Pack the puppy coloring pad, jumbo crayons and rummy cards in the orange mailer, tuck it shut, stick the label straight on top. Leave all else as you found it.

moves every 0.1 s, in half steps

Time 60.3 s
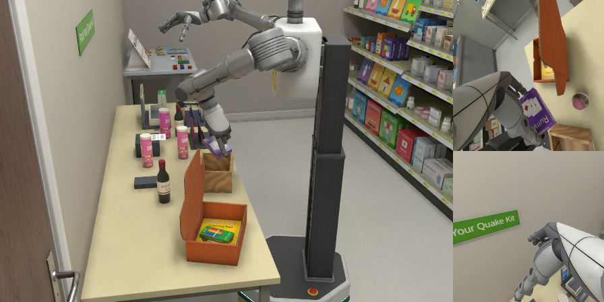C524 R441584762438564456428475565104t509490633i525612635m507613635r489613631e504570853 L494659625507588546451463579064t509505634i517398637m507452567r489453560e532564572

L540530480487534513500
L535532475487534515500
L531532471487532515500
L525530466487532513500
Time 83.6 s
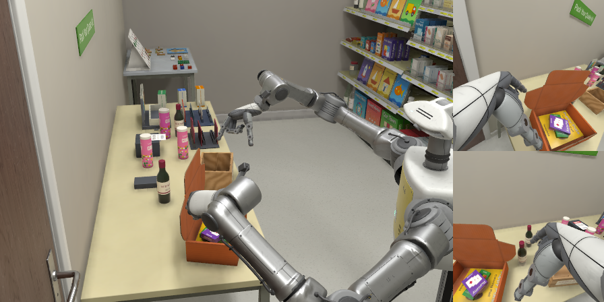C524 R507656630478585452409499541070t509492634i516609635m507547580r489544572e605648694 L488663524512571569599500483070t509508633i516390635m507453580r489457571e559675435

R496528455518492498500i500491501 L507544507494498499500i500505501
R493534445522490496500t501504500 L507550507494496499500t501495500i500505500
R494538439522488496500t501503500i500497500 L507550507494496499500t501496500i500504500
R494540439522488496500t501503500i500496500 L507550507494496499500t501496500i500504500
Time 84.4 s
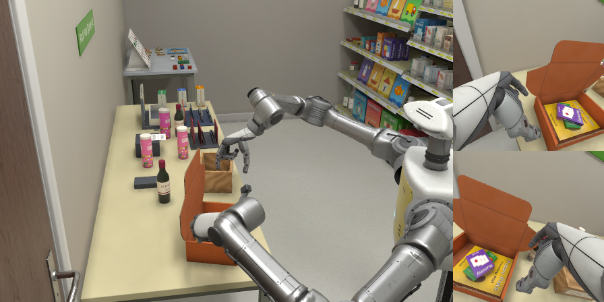C524 R504673607489597479403494524053t511503634i516596636m507547580r489544572e589646680 L489684528509577563599497488051t511494634i516402636m507453580r489457571e562681433

R492542455520490498500i500496500 L503542514494496499500t501495500i500504500
R492540459518490498500t501504500i500496500 L501540514494496499500t501495500i500504500
R489540465516492498500t501504500i500496500 L500540516t501496500i500504500
R489542469516492498500t501504500i500496500 L500538516496498500500t501496500i500504500
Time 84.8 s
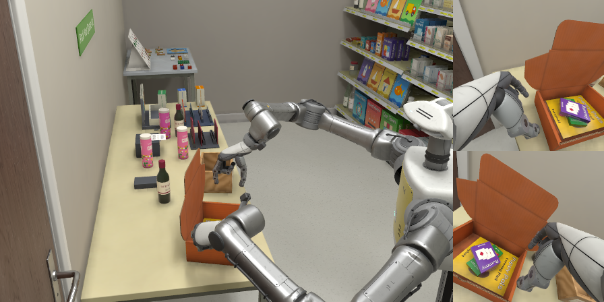C524 R501682599492599491402494516045t512507634i516591636m507547580r489544572e581646672 L489693531508579561600497491043t512489634i516407636m507453580r489457571e562684434

R489540473516492498500t501504500i500496500 L500536516494496499500t501496500i500504500
R488540477514492497500t501504500i500496500 L498534518494496499500i500504500
R490538481512494499500i500495500 L498532518494496499500t501497500i500505500
R487538485512494499500t501503500i500495500 L496530516i500505500
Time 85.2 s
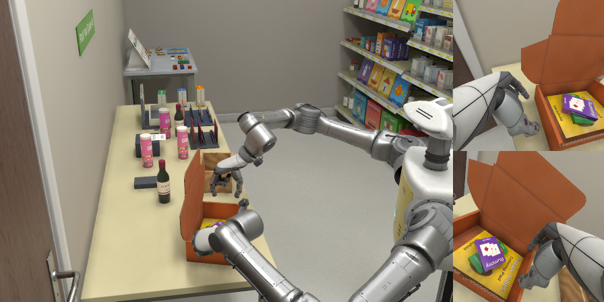C524 R498691595494600501401494511039t512512634i516585636m507547580r489544572e576648665 L488701534508581558600495493036t513485634i516412636m507453580r489457571e561686436

R489536485512494499500i500495500 L498526516496498500500i500505500
R489534487510494499500t501503500i500495500 L499524514496498500500t500499500i500505500
R491530489508494499500i500494500 L499514510t500498500i500505500
R493526493508496499500t501503500i500494500 Li500505500
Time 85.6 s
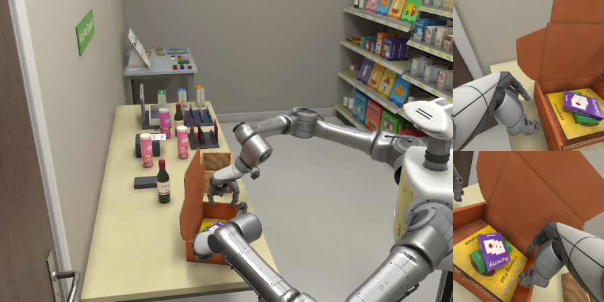C524 R495698592496600508400495506032t513514634i517579636m507547580r489544572e573650660 L487706536507582557600495494032t513483634i516419636m507453580r489457571e559688438

R496514496t501503500i500494500 Lt501497500i500505500
Rt501504500i500494500 L504496500t501497500i500506500
Rt501504500i500494499 Lt501496501i500506500
Rt501504500i500494499 Li500506500
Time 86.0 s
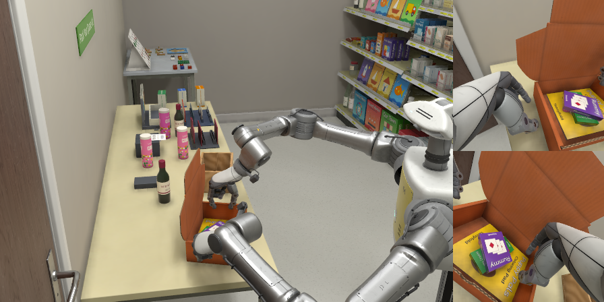C524 R495699592496599510400495505025t513519634i517572635m507547580r489544572e572651659 L488705536507582557600495494025t514480634i517425636m507453580r489457571e559688438

Rt501504500i500495500 Lt501496500i500506500
Rt501504500 Lt501494500i500506500
Rt501505500i500496500 Lt501494500i500506500
Rt501504500i500495500 Lt501495500i500506500
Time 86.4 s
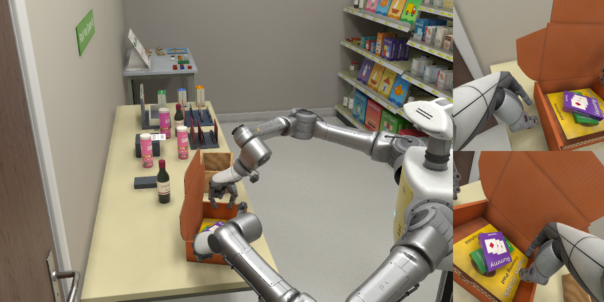C524 R495699592496599510400495506017t514524634i517567635m507547580r489544572e572651659 L487705536507582557600495494015t515474634i517432636m507453580r489457571e559688438

Rt501504500i500495500 Lt501495500i500506500
Rt500504500i500495500 Lt501495500i501506500
Rt501504500i501495500 Lt501495500i501506500
Rt501504500i501495500 Lt501495500i501506500
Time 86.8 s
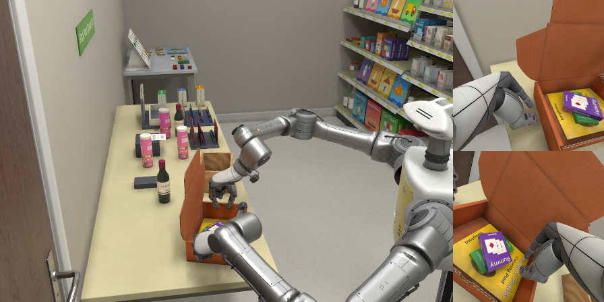C524 R495699592496599510400495506010t515528634i517561636m507547580r489544572e572651659 L487705536507582557600495494006t515468634i518439636m507453580r489457571e559688438

Rt501504500i501495500 Lt501495500i501506500
Rt501504501i501495500 Lt501495500i500505499
Rt501504501i500496500 Lt501495500
Rt501505500 Lt501495500
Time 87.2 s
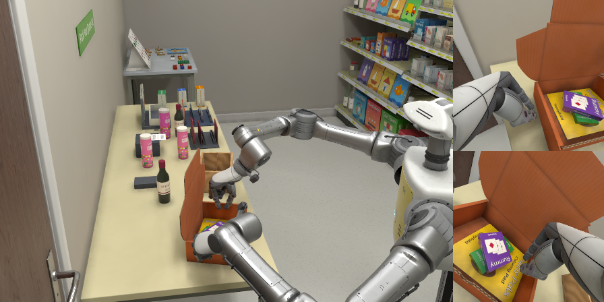C524 R495699592496599510400495506002t516533635i518556636m507547580r489544572e572651659 L487705536507582557600495494000t516462634i518445635m507453580r489457571e559688438

R502500502t501506500 Lt501495500
R500510502t501507500 L502500504t501495500
R498522504 L501504508t501495500
R495532506t501506500 L501506512
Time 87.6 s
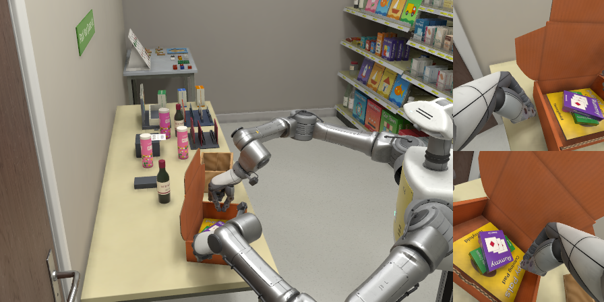C524 R494703592496599510400495506000t517540635i518555636m507547580r489544572e572652659 L487706537507582557600495494000t517458635i518444636m507453580r489457571e559688439

R495536506t501506500 L501508514t501494498i501505498m500500499r500500499
R497536506t500503500i500499500 L501508514m500500497r500500497
R498534504500500502500t501507497i502492497m500500499r500500499 L501508512t500496498m500500496
R500530502t501505498i501494498m500500496r500500497 L503506512500500498500i501505499r500500497
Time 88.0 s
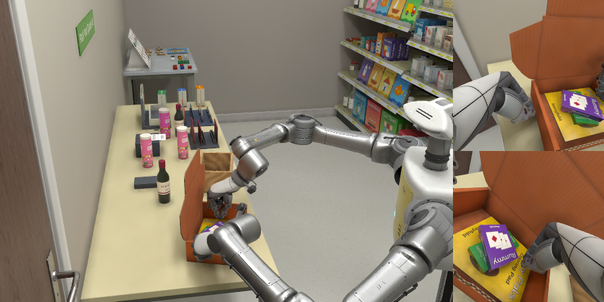C524 R493710593495599510400495506000t517542635i519554635m507547580r489544571e571656659 L487708539507582557600495494000t517457634i518445635m507453577r489457569e558689440

R502526502t501506498 L503504512m500500497r500499497
R502522502t501505499i499500500m500500498 L503502510
R502522502t501505499i500501500m500500501e500524500 L503500510m500500498
R502520502t501504499i500501500r500500501 L503498508
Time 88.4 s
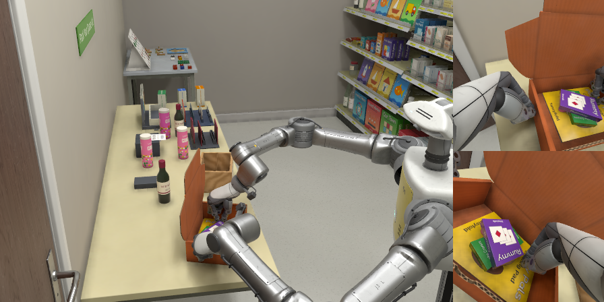C524 R493716593495599510400495506000t517541635i518554635m507547577r489544569e571659659 L487709541508582557600494494000t517458634i518446635m507453574r489456566e557690442

R502516500m500500502
R502510498i500501500
R503508494t501505499i501500500r500500501 Li500503499
R501508490t501507498i500497499
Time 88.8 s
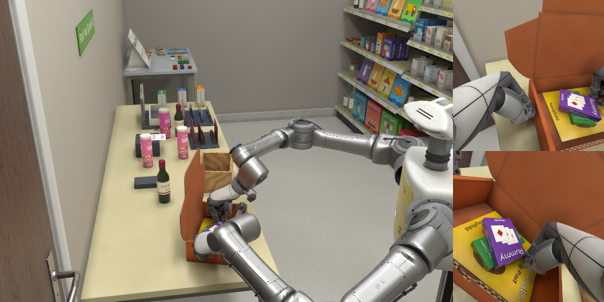C524 R493717592495599510400494506000t517542635i519554635m507547579r489544570e571661658 L487709541508582557600494494000t517458634i518445635m507453574r489456566e557690442

R499508486t502508498i501496499m500500499r500500499 Lt501494498i501505498
R499508486t501506498i500498499 Lt502487495i502512495r500500499
R499508488t501507498i501497499 Lt501492498i501506498m500500497r500499497
R501508488t502510496i501493497m500500497r500501498 Lt501496499i500499500r500499498
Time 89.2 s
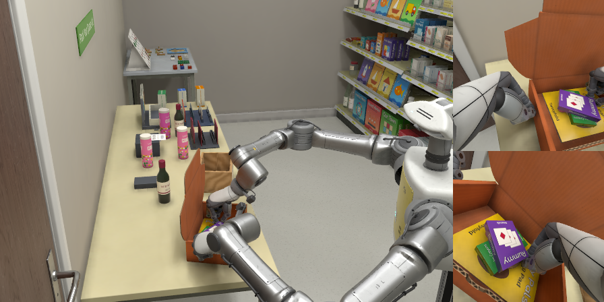C524 R492717590495599510400494506000t517542635i519554635m507547578r489544569e570661656 L487709541508582557600494494000t517458634i518447635m507453572r489455564e557690442

R501508488t501507497i500497498 Lt501496499m500499500r500500501
Ri501496498m500500498 Lt500497499i500498500m500500503r500501503
R502506496t503513495i502491496m500500498r500500498 Lm500500504r500501503
Rt504518494i503486494m500500497r500500497 Li500499500m500501504r500501502
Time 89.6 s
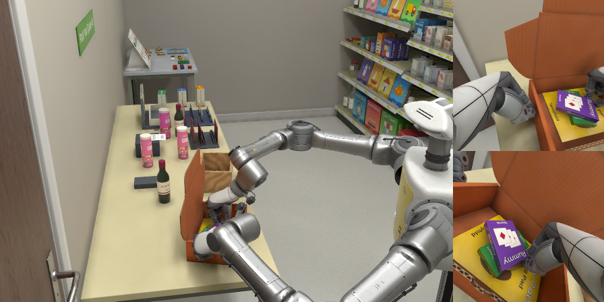C524 R492717589495599510400494506000t517542634i520552635m507547575r489544567e569661655 L487709541508582557600494494000t517459634i519446635m507453575r489456567e557690442

Rt504520493i502485493m500500497 Lr500500502
Rm500500497r500501497 Lm500500501
Rt503516495i496492496m500501497
Rt503515495m500501498r500501498
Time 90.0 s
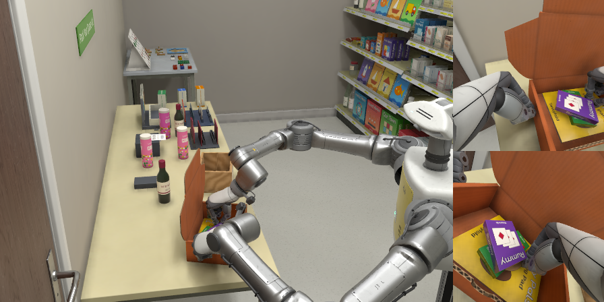C524 R492717589495599510400494506000t517542634i518553635m507548571r489545563e569661655 L487709541508582557600494494000t517459634i519446635m507453576r489456568e557690442

Rt503515496i502492497 Li500498500
Rt502523492i503481492 Lt500498498
Rt503523492m500500499r500500499
Rt502520492i502482492m500501498r500501498 Lt501497499r500500499
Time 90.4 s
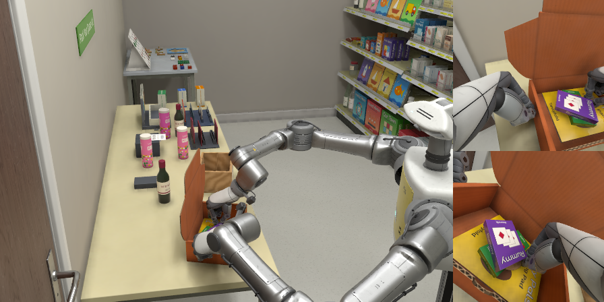C524 R492717589495599510400494506000t517543635i520553635m507548570r489546562e569661655 L487709541508582557600494494000t517459633i519446635m507453576r489456568e557690442

Rt500501500i498503501m500500502r500499502 Lt501496499i501499500m500500499
Ri499503501m500499506r500498505 Lt501492497i501504498r500500498
Rt501504498i500498499m500499507r500498506 Lt503485494i502511495m500500497r500500497
Rt502513495i502488495m500499503r500499503 Lt503487495i502508496m500500497
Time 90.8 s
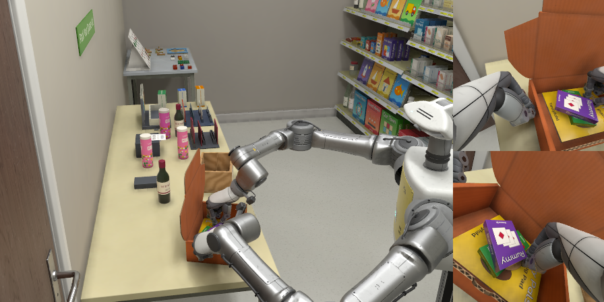C524 R492717589495599510400494506000t517543635i518556636m507547575r489544567e569661655 L487709541508582557600494494000t517459633i520448634m507453574r489456566e557690442

Rt504520491i504480491m500500498r500501499 Lt504482494i502511494m500500497r500499497
R504496504r500500497 Lt504480493i501514493m500500497r500499497
R505480511498500500500t504518492i503484493m500500497 Lt504480493i500515492m500500497
R509452513497502494500t502508497i502494498m500500497r500501497 Lm500500497r500499497
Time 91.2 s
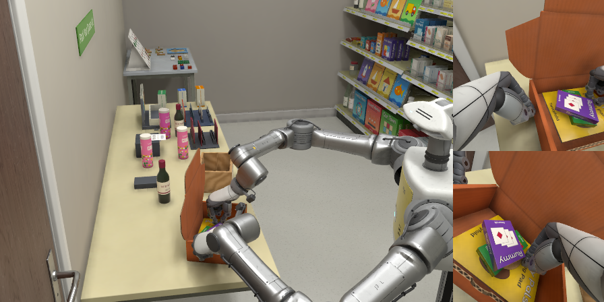C524 R492715590496600509400495506000t517544634i518554635m507547572r489544564e570660656 L487709541508582557600494494000t518456633i518446635m507453571r489455562e557690442

R513428511497506486500t500502499i501500500m500500497r500501497 Lt504481493i504518492m500499497
R520416506498508478500m500501498r500501498
R524414502497510472500m500501501r500500501 Lt504480493
R532428501495512467500m500500502r500500502 Lt503487496i503513495m500499498r499499498
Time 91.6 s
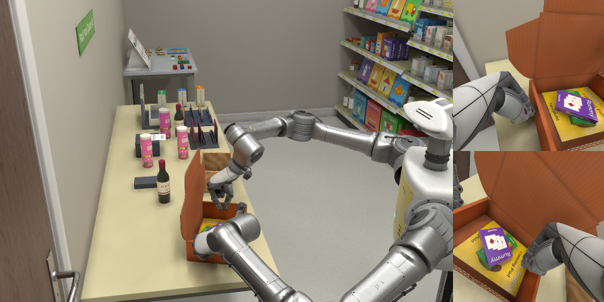C524 R497698591513599506401512512000t517543634i519556636m507548570r489545562e570651654 L487709541508582557600494494000t518455634i518445635m507452568r489454560e557690442

R542450500493514465500m500500503r500500503 Lt501497499i501504499m500499497
R550474499494514463500 Lt500498499i501502499m500500501r500500501
R556492499496514461500 Lt500499499m500501504r500501503
R559504498496512463500 Lm500501505r501502504
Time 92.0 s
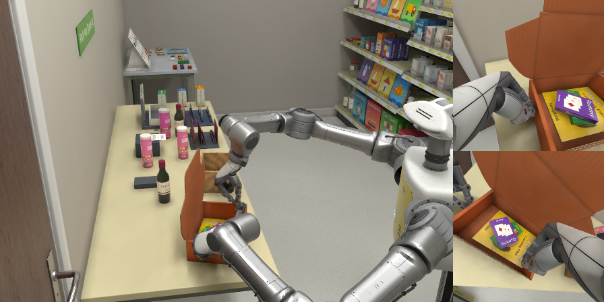C524 R508693590538592499410538520000t517543634i519556636m507548573r489545565e569648651 L487709541508582557600494494000t517457634i519444635m507452569r489454561e557690442

R559508498496512463500r500499500 Lm500501504r500501504
R548508499495510469500 Lr500501503
R536506500496508478500 Lm500500502
R522504502499504488500
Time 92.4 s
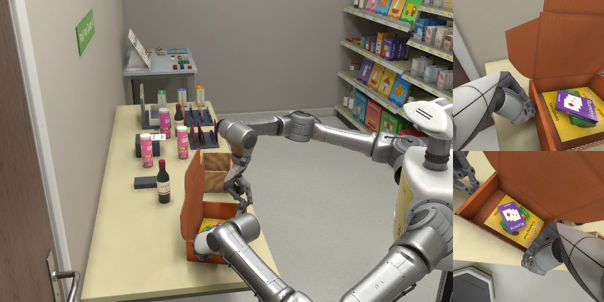C524 R518694589555584494420554524000t517543634i519556636m507548573r489544565e568650651 L487709541508582557600494494000t517457634i519444635m507453573r489455565e557690442

R510502503501502494500 Lm500500501
hold
R502498500
Rt501504499i501503501
Ri502506501
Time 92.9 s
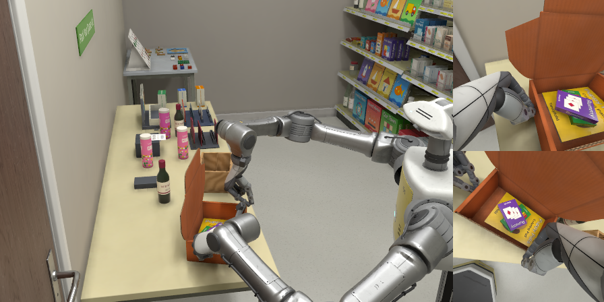C524 R518694589556583494421556525000t517543634i519557636m507548573r489544565e568650650 L487709541508582557600494494000t517457634i519444635m507453573r489455565e557690442

Rt501504499
Ri502511502
Rt500502500i502510502
Rt500502500i501510502
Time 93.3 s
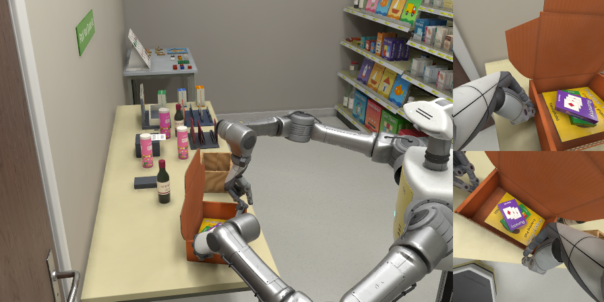C524 R518694589556583494421556525000t518547633i522568638m507548573r489544565e568650650 L487709541508582557600494494000t517457634i519444635m507453573r489455565e557690442

Ri501509501
Ri501509501
Rt500501500i501507500
Ri500507500
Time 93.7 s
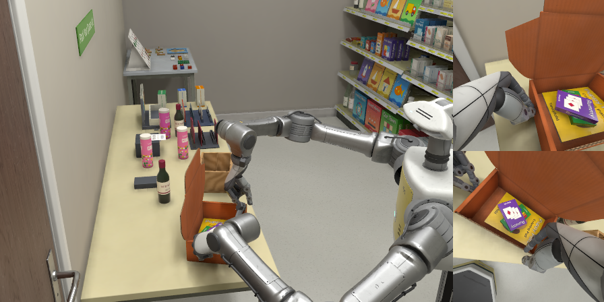C524 R518694589556583494421556525000t518549633i523579639m507548573r489544565e568650650 L487709541508582557600494494000t517457634i519444635m507453573r489455565e557690442

Ri500507500
Ri500509500
Ri501508500
Ri501504499
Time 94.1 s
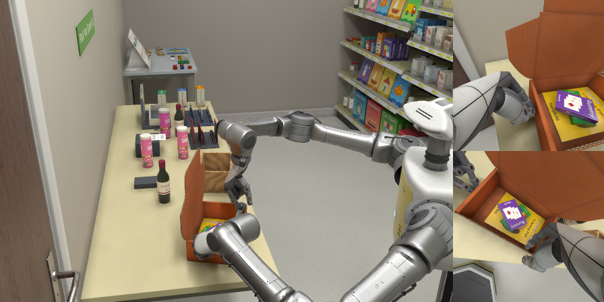C524 R518694589556583494421556525003t518549633i523588639m507548573r489544565e568650650 L487709541508582557600494494000t517457634i519444635m507453573r489455565e557690442

Ri501509499
Ri500509499
Ri500509499
Ri500507499
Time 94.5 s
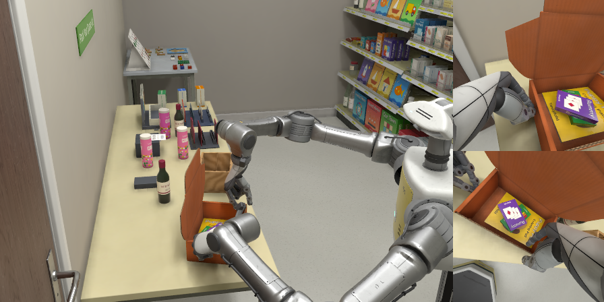C524 R518694589556583494421556525008t518549633i524598638m507548573r489544565e568650650 L487709541508582557600494494000t517457634i519444635m507453573r489455565e557690442

Ri501505499
Ri501506498
hold
Ri500506498
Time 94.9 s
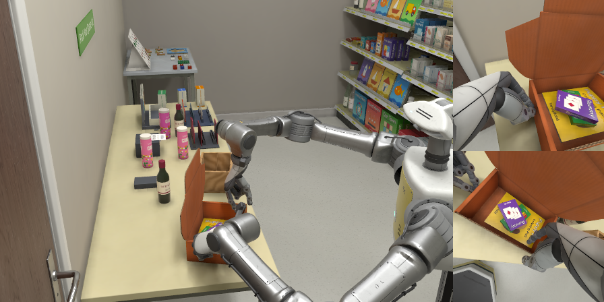C524 R518694589556583494421556525011t518549633i525605636m507548573r489544565e568650650 L487709541508582557600494494000t517457634i519444635m507453573r489455565e557690442

Ri500509497
Ri500509497
Ri501509497 Li500502500
Ri501509497
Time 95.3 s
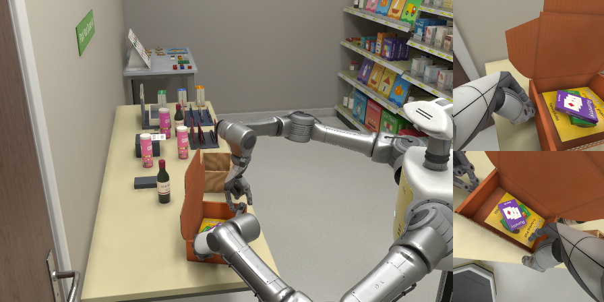C524 R518694589556583494421556525016t518549633i525615633m507548573r489544565e568650650 L487709541508582557600494494000t517457634i519444636m507453573r489455565e557690442

Ri500497501 Li500503499
Ri501508496
hold
Ri501508496
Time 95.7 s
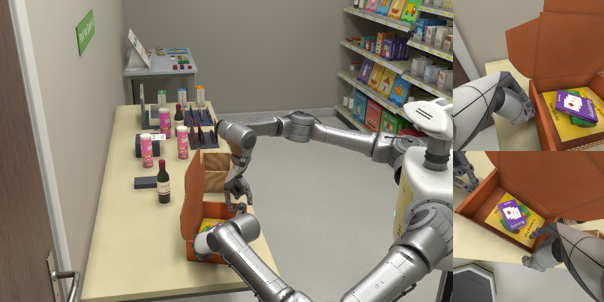C524 R518694589556583494421556525020t518549633i526623630m507548573r489544565e568650650 L487709541508582557600494494000t517457634i518444636m507453573r489455565e557690442

Ri500508496
Ri500508495
Ri500508495
Ri501508495
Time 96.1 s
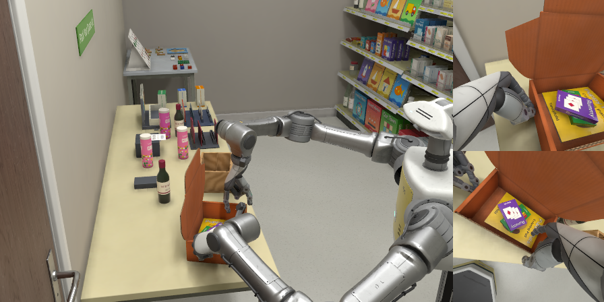C524 R518694589556583494421556525025t518549633i526632624m507548573r489544565e568650650 L487709541508582557600494494000t517457634i518444636m507453573r489455565e557690442

Ri501508495
Ri501508495
Ri501507495
Ri501505496
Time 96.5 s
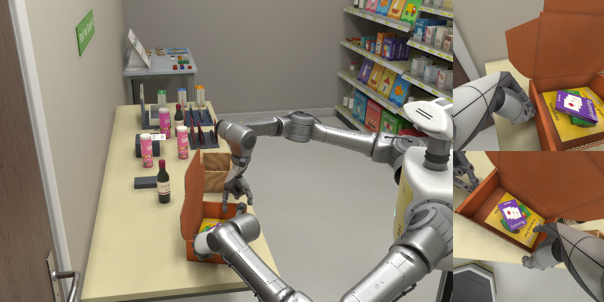C524 R518694589556583494421556525030t518549633i527642618m507548573r489544565e568650650 L487709541508582557600494494000t517457634i518444636m507453573r489455565e557690442

hold
Ri500504496
hold
Ri500504496
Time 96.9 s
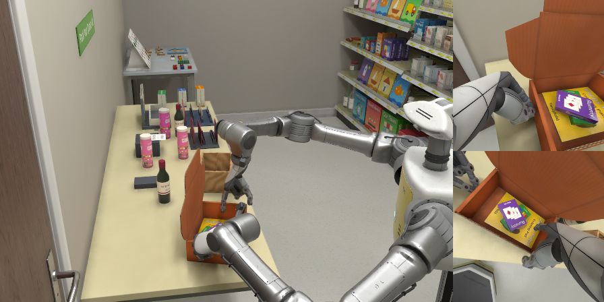C524 R518694589556583494421556525032t518549633i528646614m507548573r489544565e568650650 L487709541508582557600494494000t517457634i518444636m507453573r489455565e557690442

Ri501504495
Ri501504495
Ri501505494
Ri500504495
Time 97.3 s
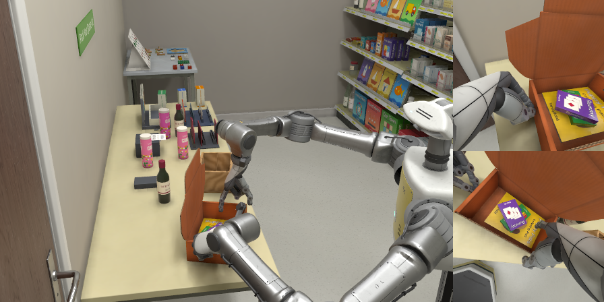C524 R518694589556583494421556525034t518549633i529651608m507548573r489544565e568650650 L487709541508582557600494494000t517457634i518444636m507453573r489455565e557690442

Ri500503497
hold
hold
hold
R504514500
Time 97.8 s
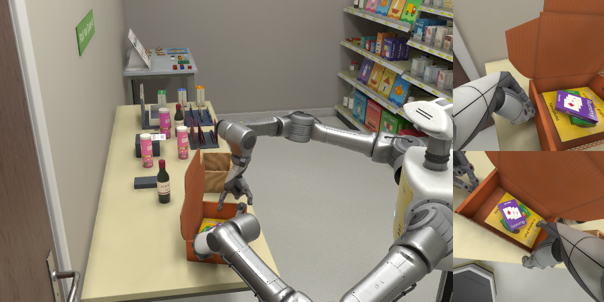C524 R518694589556583494421555525036t518549633i529654605m507548573r489544565e568650650 L487709541508582557600494494000t517457634i518444636m507453573r489455565e557690442

R504528500
R502540500
R502540500
R504538498
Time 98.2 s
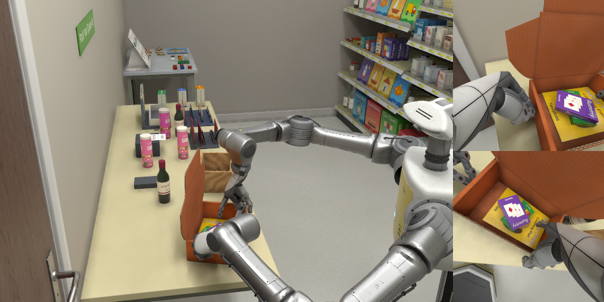C524 R518703589556583494421556525036t518549633i529654605m507548573r489544565e568655651 L487709541508582557600494494000t517457634i518444636m507453573r489455565e557690442

R504530498
R504524500
R502520502
R502518502498500500500
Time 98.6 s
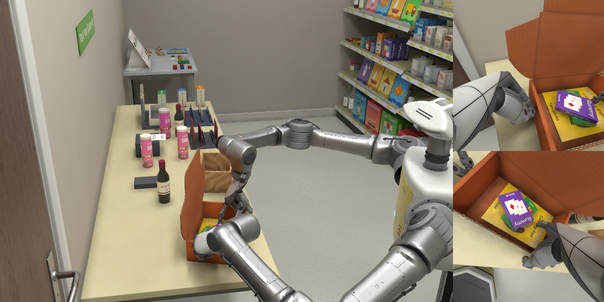C524 R518708589556583494421556525036t518549633i529654605m507548573r489544565e568658651 L487709541508582557600494494000t517457634i518444636m507453573r489455565e557690442

R502516500
R502508496
R501502490i500501499
R499502486i502500500
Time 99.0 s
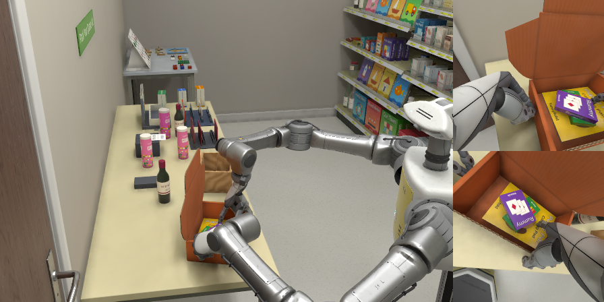C524 R518710587556583493420555525036t518549633i527655604m507548573r489544565e567659651 L487709541508582557600494494000t517457634i518444636m507453573r489455565e557690442

R499500486i504500501
R501500488i506499502
R501500490i506497503
R503500492i507500499
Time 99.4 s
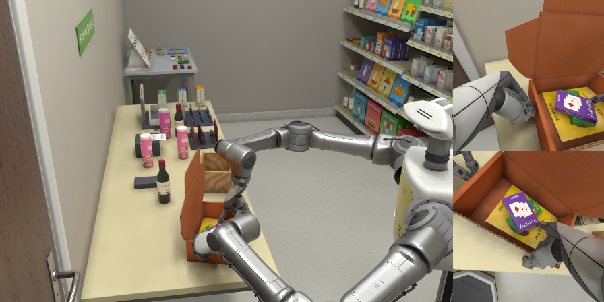C524 R518710585555583493420555525036t518549633i530655605m507548573r489544565e567659649 L487709541508582557600494494000t517457634i518444636m507453573r489455565e557690442

Ri506502497
Ri504502497
Ri500502497
Ri496502496
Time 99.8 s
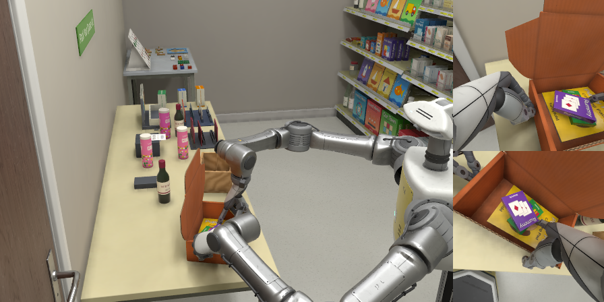C524 R518710584556583493421555525037t518549633i532657601m507548573r489544565e566659648 L487709541508582557600494494000t517457634i518444636m507453573r489455565e557690442

Ri494501499
R502498502i493497503
R501496506i494497504
R503494514500502498500i496495506
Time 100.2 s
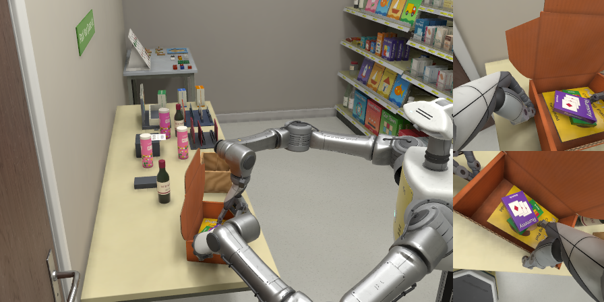C524 R518710585556583493421556524037t518549633i525656603m507548573r489544565e566659648 L487709541508582557600494494000t517457634i518444636m507453573r489455565e557690442

R504494520498502496500i501497503
R504494522499500494500i506497503
R504498520i506497503
R503506512i506497503
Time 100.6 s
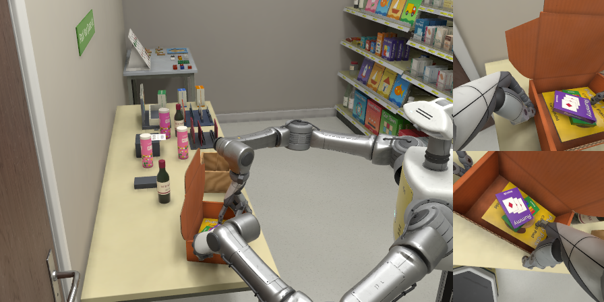C524 R518709589558581493422558524035t518549633i531654605m507548573r489544565e567659651 L487709541508582557600494494000t517457634i518444636m507453573r489455565e557690442

R503508506
Ri499498503
Ri496498503
Ri493498503
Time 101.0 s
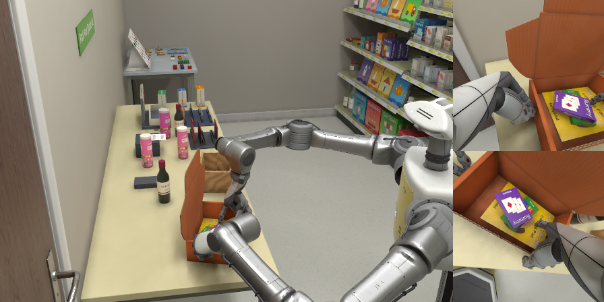C524 R518709589556582493421556524035t518549633i532653607m507548573r489544565e568659651 L487709541508582557600494494000t517457634i518444636m507453573r489455565e557690442

Ri493500501
R502506500i494501499
R502506496i494503497
R501506492i494503496
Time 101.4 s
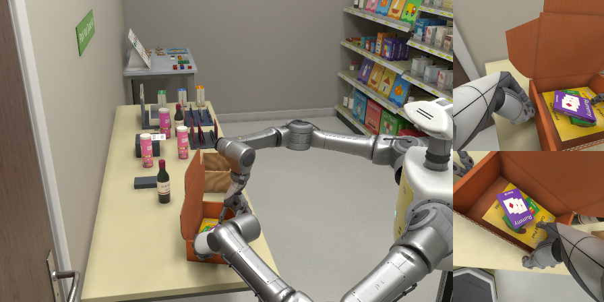C524 R518709588556582493421556524036t518549633i527654606m507548573r489544565e568659651 L487709541508582557600494494000t517457634i518444636m507453573r489455565e557690442

R501506488
R499504488i500502497
R501504490i506502497
R501504492i507502497
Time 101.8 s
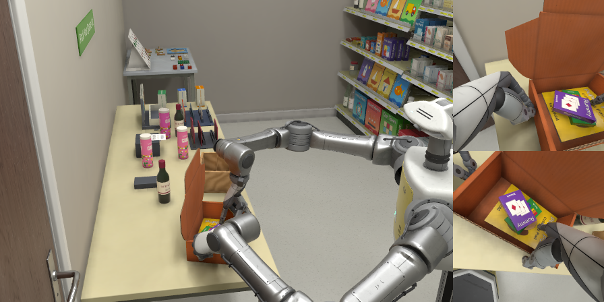C524 R517710586557582493421557525036t518549633i522654606m507548573r489544565e567659649 L487709541508582557600494494000t517457634i518444636m507453573r489455565e557690442

hold
hold
Ri507503497
hold
